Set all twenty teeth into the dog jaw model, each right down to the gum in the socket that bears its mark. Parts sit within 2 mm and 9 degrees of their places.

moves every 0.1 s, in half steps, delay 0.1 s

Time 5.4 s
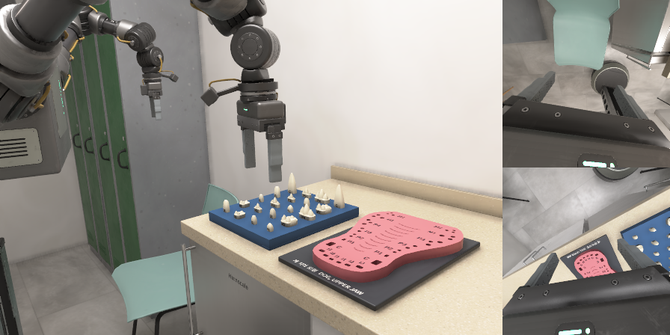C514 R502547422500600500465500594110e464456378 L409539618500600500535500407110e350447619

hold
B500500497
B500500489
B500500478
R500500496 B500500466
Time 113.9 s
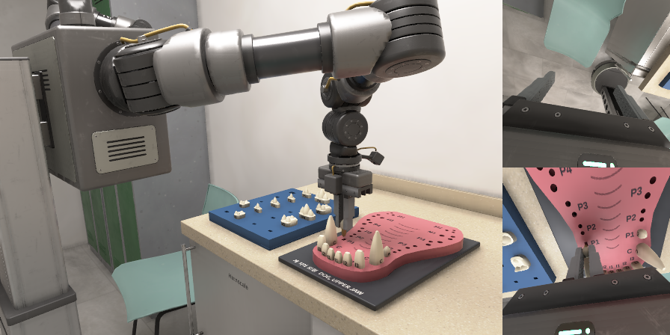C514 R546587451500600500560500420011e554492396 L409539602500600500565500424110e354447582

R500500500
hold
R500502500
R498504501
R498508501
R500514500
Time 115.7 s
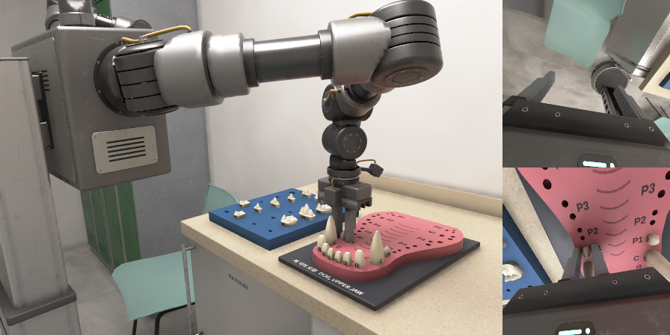C514 R546594451500600500560500420021e555496398 L409539602500600500565500424110e354447582

hold
R499488498
R499476498
R500458500
R500446500
R498432501
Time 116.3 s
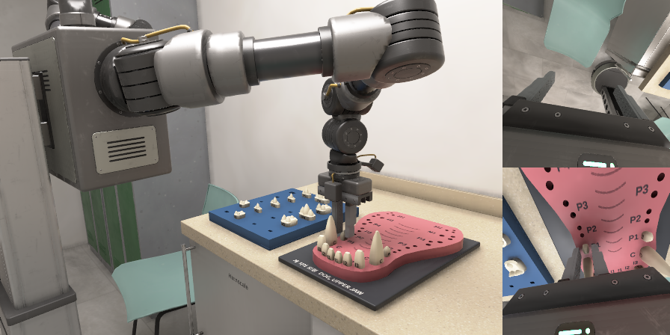C514 R546588450500600501560500420021e554492396 L410539602500600500565500424110e354447582

R497430503500502500500
R486446519500512500500e496462517
R472468536498524501500
R462486549498532501500
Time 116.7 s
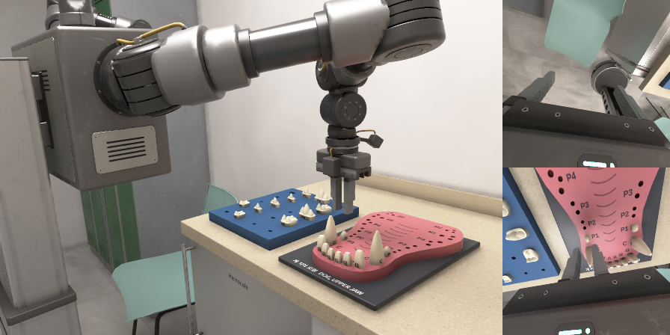C514 R544576453500600501555501417021e553484398 L409538602500600500565500424110e354447582

R459494552500536500506
R459496552500538500500
R458498550500538500500
R458498550500538500500
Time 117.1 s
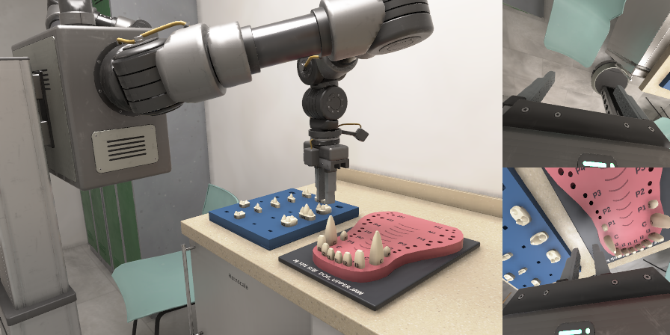C514 R537574462501600500536500407027e554483408 L409539602500600500565500424110e354447582

R458500550501538502500e492482569
R458500550501538502500e487472571
R459500552500538500500e488480568
R459500552500538500500e487492566
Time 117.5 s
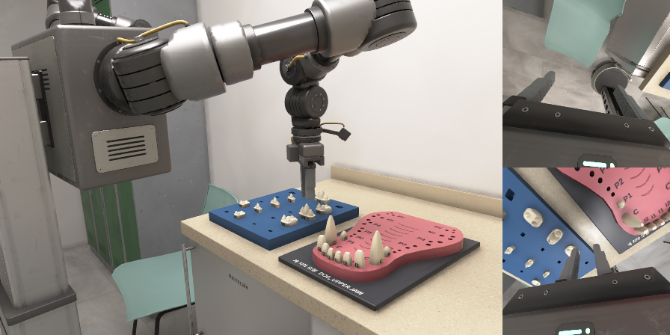C514 R528574472500600500510500401027e552480422 L410539602500600500565500424110e354446582

R458502550500538500500e488502564
R460504549500540500500e484502565
R458504550502540499500e482502564
R459506552502538499500
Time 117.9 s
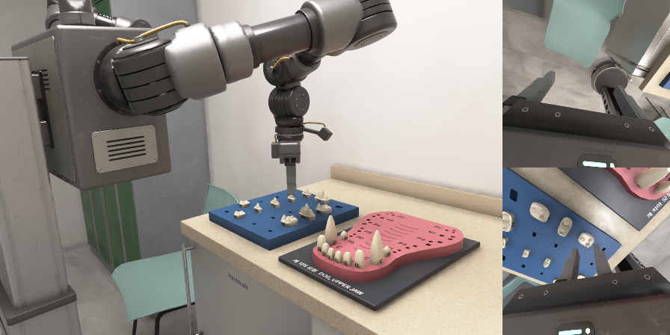C514 R519575484500600500479500402027e548480439 L409539602500600500565500424110e354447582

R459506552501538502500
R458508550501538502500
R460510549500538500500
R460514549500538500500
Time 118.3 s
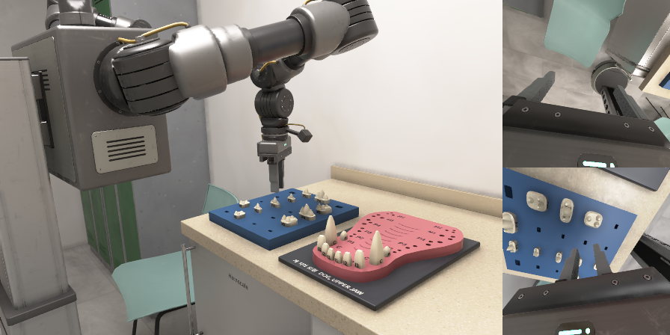C514 R511576493500600500457500409027e545481448 L409539602500600500565500424110e354447582

R460516549500540500500
R460520549500540500500
R465526545502538499500
R473528533502534499500e481520536
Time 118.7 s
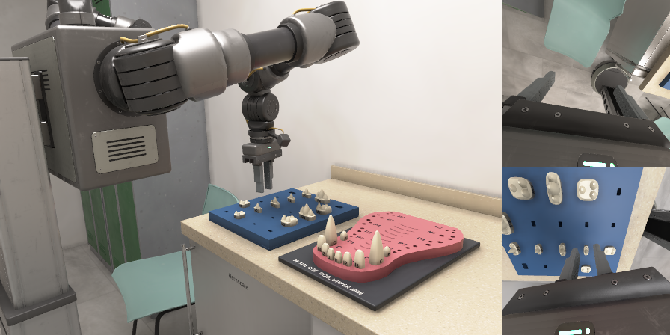C514 R503579502500600500435500424027e539485460 L409539602500600500565500424110e354447582

R484528518500530500500
R494516507500520500500
hold
hold
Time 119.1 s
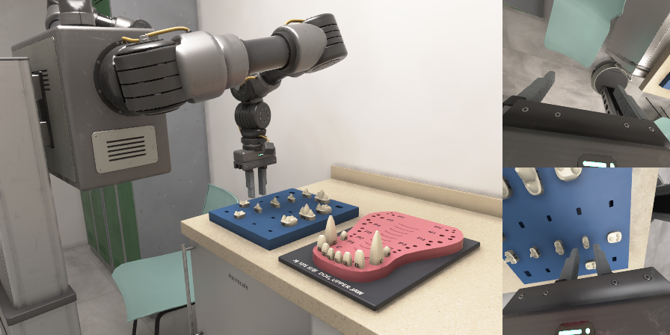C514 R499584507500600500420500440027e536490466 L409539602500600500565500424110e354447582

hold
hold
R500522500
R501542502
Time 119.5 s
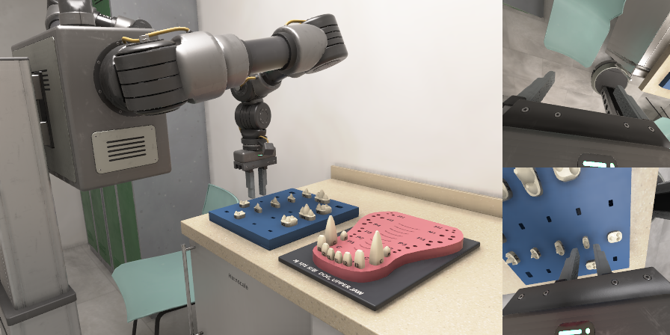C514 R499584507500600500420500440027e536490466 L409539602500600500565500424110e354447582

R501550502
R501546502
R500532500
R499520498
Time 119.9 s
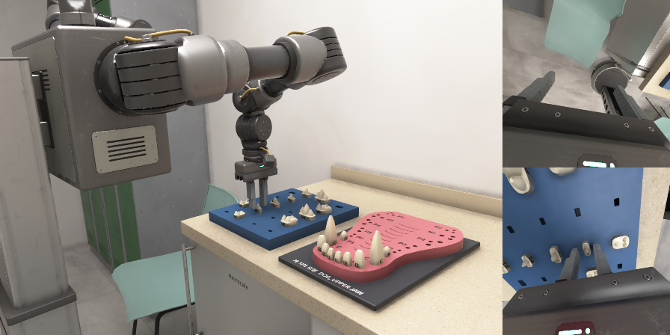C514 R500593508500600500420500440027e536496468 L409539602500600500565500424110e354447582

hold
hold
R500500500
R500500500500500500473
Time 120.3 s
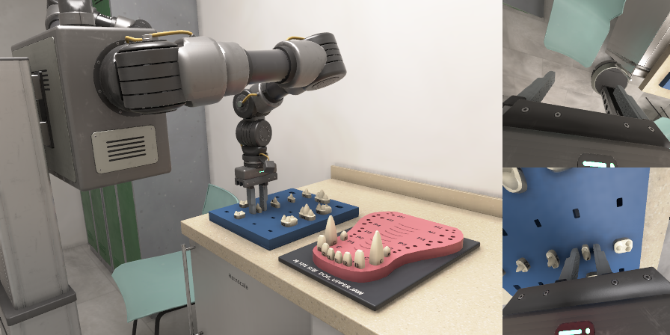C514 R500596507500600500420500440027e536499468 L409539602500600500565500424110e354447582

hold
hold
hold
hold
hold
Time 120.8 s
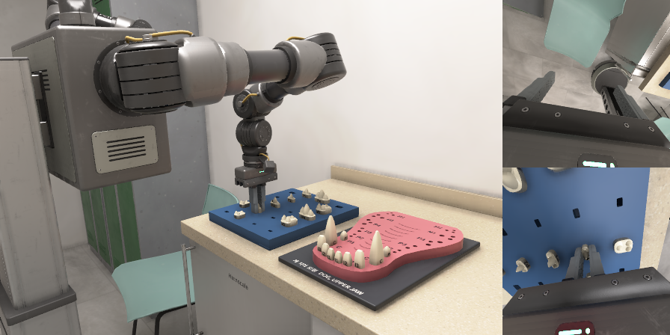C514 R499596507500600500420500440012e536499468 L409539602500600500565500424110e354447582

R500500500
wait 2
R500490500
R500480500
R500464500
R503454497500498500500
R516454482500488500500
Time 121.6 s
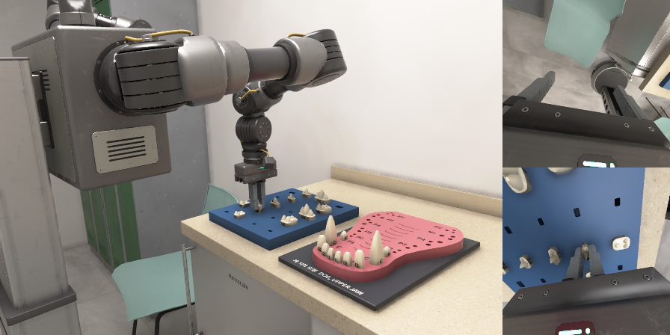C514 R499592508500600500420500440012e536496467 L409539602500600500565500424110e354447582

R534464462500476500500e528460453
R552474443500466500500
R563478432500462500500
R567484426498460501500
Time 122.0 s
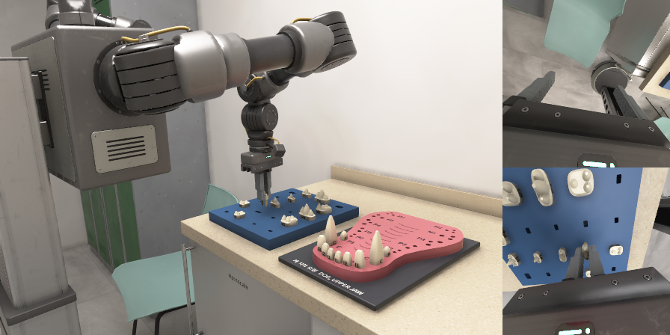C514 R505584501501600500430501429012e541489459 L409539602500600500565499424110e354447582

R568486425498460501500
R567490426500460500500
R567490426500460500500e530486402
R568492424500460500500e522484404
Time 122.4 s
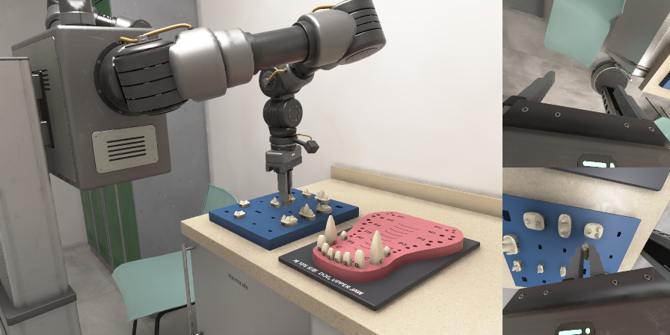C514 R519581487500600500452500412012e549486441 L409539602500600500565500424110e354447582

R568494425500460500500
R567496426500460500500
R567496426499460498500
R567498426499460498500
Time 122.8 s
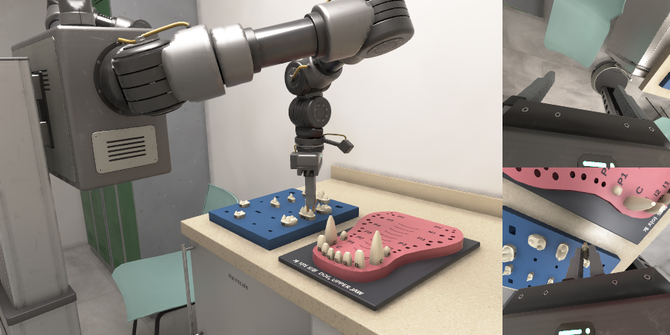C514 R533580472500600501478501402012e553484421 L409539602500600500565500424110e354447582

R568500425499460498500
R567500428500460500500e495500417
R567502428500460500500e493498421
R567504426500460500500
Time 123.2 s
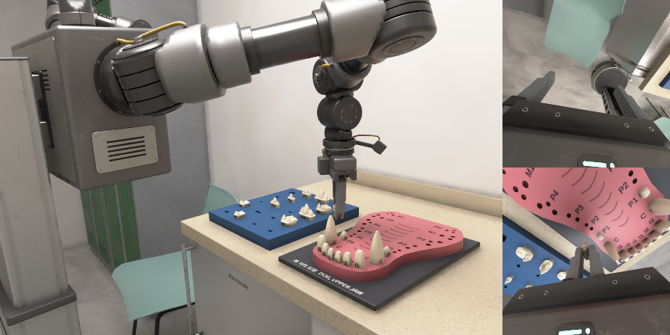C514 R547580457500600501506501400012e554484402 L409539602500600500565500424110e354447582

R567508426499460498500
R564512430499460498500
R560516436499460498500
R549520447500462500500
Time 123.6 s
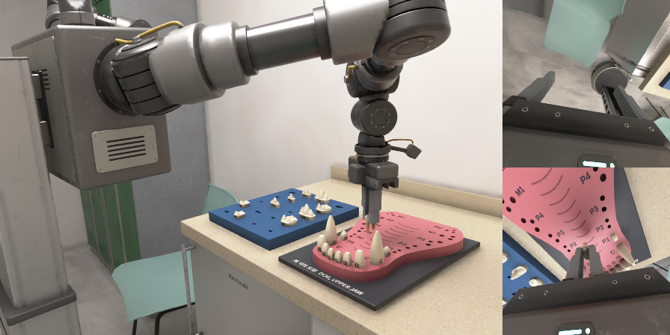C514 R560581443500600501533501406012e552486388 L409539602500600500565500424110e354447582

R537522460500468500500e495524474
R522520475499480498500
R510518487
R503510497
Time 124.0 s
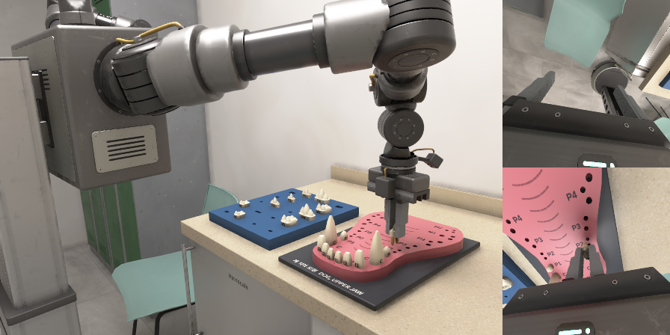C514 R568586434500600500552500415012e551490382 L410539602500600500565500424110e354447582

hold
hold
hold
R500502500
R498506501
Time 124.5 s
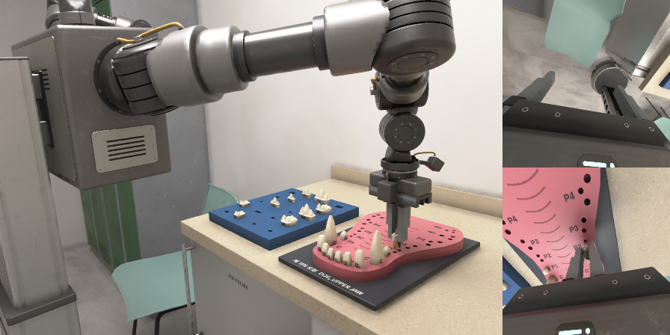C514 R569587433500600500553500415012e551491381 L409539602500600500565500424110e354447583

R498512501
R501516502
R501520502
R500524500e503520501
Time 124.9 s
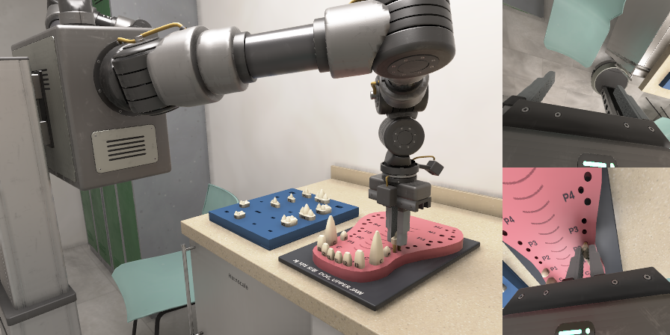C514 R569589434500600500553500415012e551492382 L409539602500600500565500424110e354447582

R500522500e502522499
R498518501e501518497
R498510501e500514500
Re500506500
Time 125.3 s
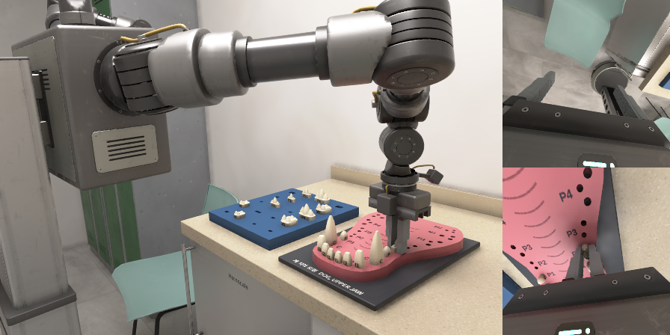C514 R569594433500600500553500415012e551496382 L410539602500600500565500424110e354447583

hold
hold
hold
R500502500501500502510
hold
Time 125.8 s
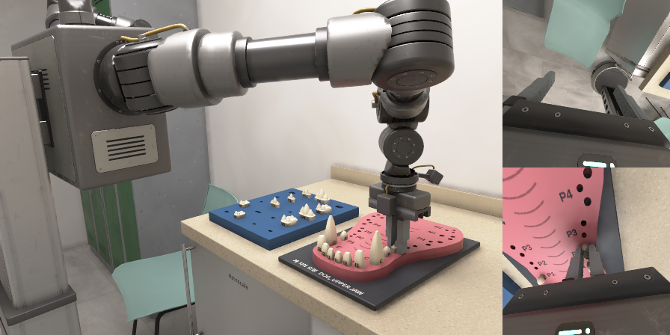C514 R569594433501600500553500415012e551496382 L409539602500600500565500424110e354447583

hold
hold
hold
hold
R501490497
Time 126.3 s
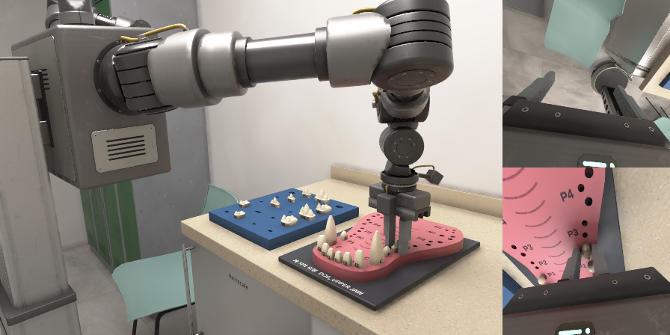C514 R569594434500600501553501415021e551496382 L409539602500600500565500424110e354447583

R499476498
R500458500
R498448505500498500500
R488450527500488500500
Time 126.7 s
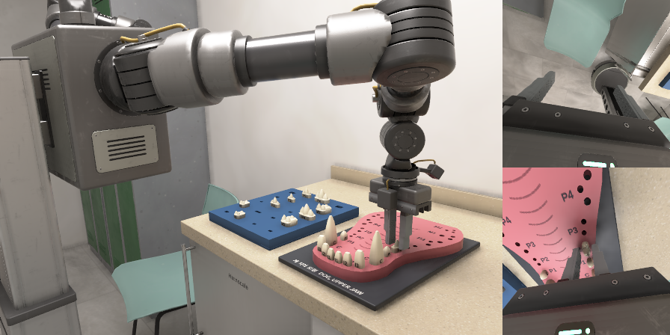C514 R569589433500600501553500415022e551494381 L410539602500600500565500424110e354447583

R476460551500476500500
R465472571498466501500
R462480584500462500500e514476574
R459486587500458500500
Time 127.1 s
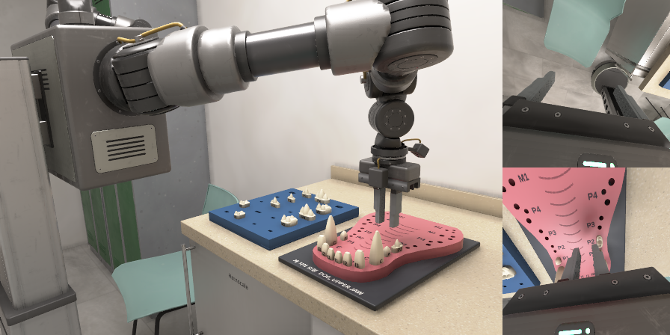C514 R564581442500600501564500423022e552490387 L409539602500600500565500424110e354446583

R460488586500458500505
R459488587500458500500
R458492585500460500500
R459494587500460500500
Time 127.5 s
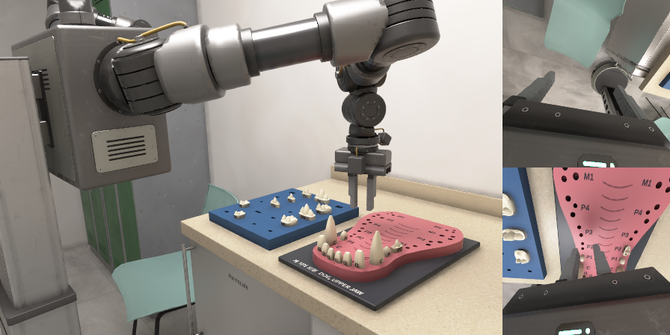C514 R556578459500600500584500445027e554486403 L409539602500600500565500424110e354447582

R460494586500460500500
R459494589500458500500e491486591
R459496587500460500500e486488591
R460498584500460500500e483490588
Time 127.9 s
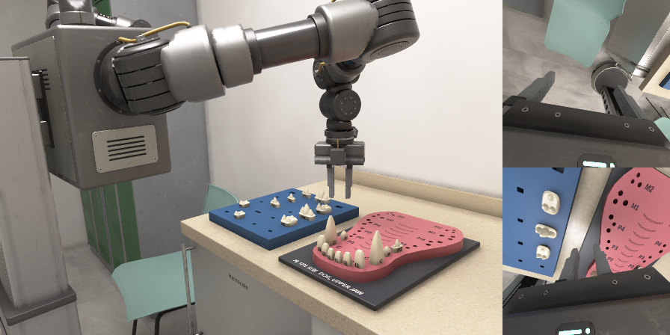C514 R548577477500600500596500471027e553484421 L410539602500600500565500424110e354447582

R459498587503460501500
R460500586502460499500
R460502586500460500500
R458504585500458500500
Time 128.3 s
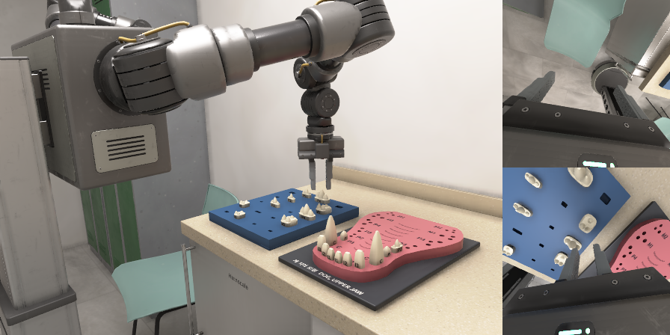C514 R539577495500600500600500499027e549483439 L409539602500600500565500424110e354446583

R459506587500458500500
R460508586500460500500
R462512584500460500500
R464518574502460499500
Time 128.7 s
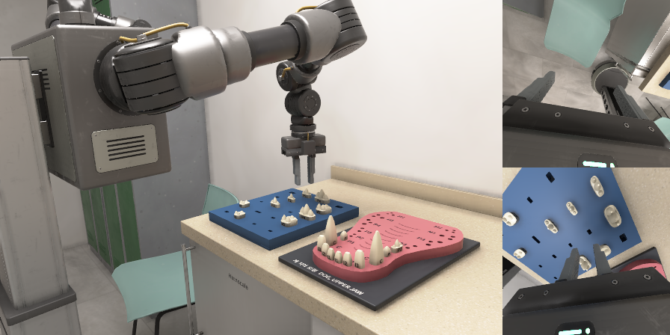C514 R531578512500600500596500528027e541484457 L409539602500600500565500424110e354446583

R470522563502460499500
R481522543502464499500
R489522524500468500500
R496516510500480500500
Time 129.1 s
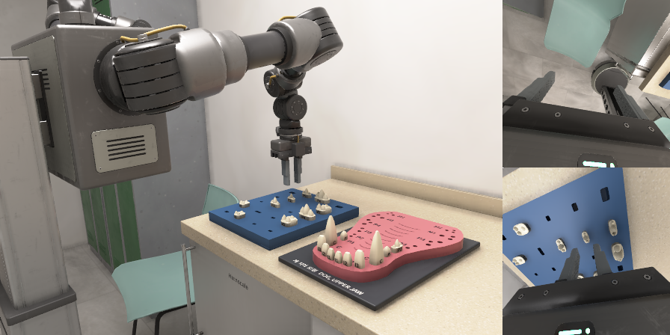C514 R525582525500600500585500553027e533487469 L409539602500600500565500424110e354446583

hold
hold
R499500498
hold
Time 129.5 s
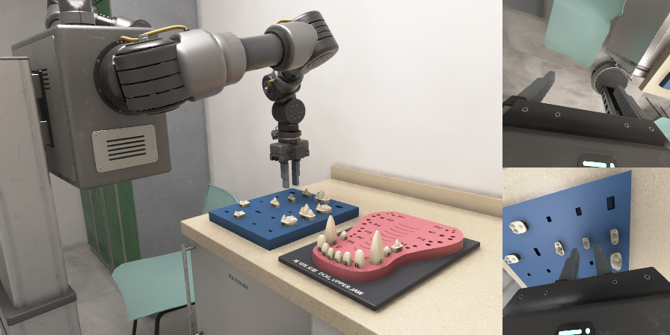C514 R524584526500600500580500560027e532488471 L409539602500600500565500424110e354446583

R499512498
R501532497
R503546497
R501550497
